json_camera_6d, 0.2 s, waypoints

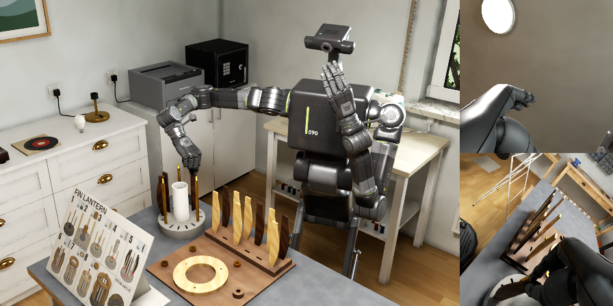R -137 68 1751, 2 91 42, 71 29 -64, 0, tips 15 37 125, 17 54 126, 6 45 62, -10 43 56, -22 42 51. L 329 -245 1477, -34 -81 47, 22 42 88, 96, tips 15 12 123, 21 -106 124, 4 -106 125, -13 -107 122, -28 -104 102. Base. Camera 1885, 0 -90 -44
{"right": {"position": [-0.137, 0.068, 1.751], "rotation": [0.704, -0.315, 0.636, 0.710, 0.285, -0.644], "gripper": 0.000, "thumb": [0.015, 0.037, 0.125], "index": [0.017, 0.054, 0.126], "middle": [0.006, 0.045, 0.062], "ring": [-0.010, 0.043, 0.056], "little": [-0.022, 0.042, 0.051]}, "left": {"position": [0.329, -0.245, 1.477], "rotation": [0.914, -0.404, -0.033, 0.216, 0.417, 0.883], "gripper": 0.096, "thumb": [0.015, 0.012, 0.123], "index": [0.021, -0.106, 0.124], "middle": [0.004, -0.106, 0.125], "ring": [-0.013, -0.107, 0.122], "little": [-0.028, -0.104, 0.102]}, "base": [0.000, 0.000, 0.000]}

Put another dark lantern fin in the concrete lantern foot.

{"right": {"position": [-0.138, 0.069, 1.752], "rotation": [0.705, -0.316, 0.635, 0.709, 0.286, -0.645], "gripper": 0.000, "thumb": [0.015, 0.035, 0.125], "index": [0.016, 0.056, 0.126], "middle": [0.006, 0.045, 0.062], "ring": [-0.010, 0.043, 0.056], "little": [-0.021, 0.042, 0.051]}, "left": {"position": [0.329, -0.245, 1.477], "rotation": [0.914, -0.404, -0.034, 0.216, 0.416, 0.883], "gripper": 0.096, "thumb": [0.015, 0.012, 0.123], "index": [0.021, -0.106, 0.124], "middle": [0.004, -0.106, 0.125], "ring": [-0.013, -0.107, 0.122], "little": [-0.028, -0.104, 0.102]}, "base": [0.000, 0.000, 0.000]}
